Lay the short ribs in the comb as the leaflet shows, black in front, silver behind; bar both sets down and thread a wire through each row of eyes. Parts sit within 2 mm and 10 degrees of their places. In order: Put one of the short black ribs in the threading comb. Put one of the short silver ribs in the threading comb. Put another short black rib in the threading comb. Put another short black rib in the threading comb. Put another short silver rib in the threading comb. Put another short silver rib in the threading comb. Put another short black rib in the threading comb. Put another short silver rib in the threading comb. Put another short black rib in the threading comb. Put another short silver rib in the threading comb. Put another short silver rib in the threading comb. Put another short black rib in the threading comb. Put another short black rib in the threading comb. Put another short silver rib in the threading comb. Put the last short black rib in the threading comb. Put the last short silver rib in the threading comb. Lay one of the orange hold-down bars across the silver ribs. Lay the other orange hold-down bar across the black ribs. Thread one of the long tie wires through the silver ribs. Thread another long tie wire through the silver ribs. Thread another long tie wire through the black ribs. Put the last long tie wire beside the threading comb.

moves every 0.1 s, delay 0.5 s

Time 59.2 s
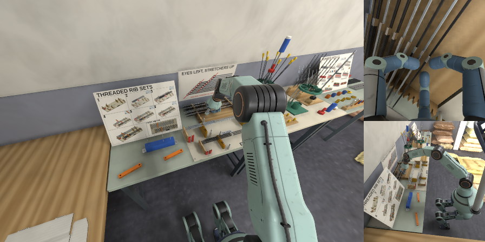C545 R550641415491595529529530409019t500483632i515509633m485509632e550550317 E482545

Rt500504501i495497500m504497500
Rt500504501i495497500m504497500
Rt500504501i495497500m504498500
Rt500498500i495497499m504498500
Rt500498500i495496499m505497500
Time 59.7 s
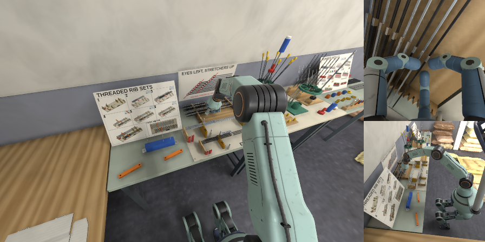C545 R550641415491595529529531409014t500485632i513507633m487508632e550550317 E482545

Rm505497500
Rt500503499i497497497m502499498
Rt500506498i495496495m504498496
R500497501
